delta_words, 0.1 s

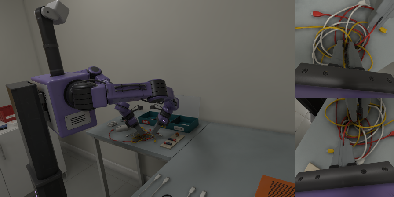R -25 530 1143, -60 80 -2, -3 0 100, 2. L -103 538 1182, 45 89 8, 19 0 -98, 13. Base. Camera 573, -3 26 96, 99 12 0

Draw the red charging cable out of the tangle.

R right 0 close 2 L down 5 tipaway 0 B500500500
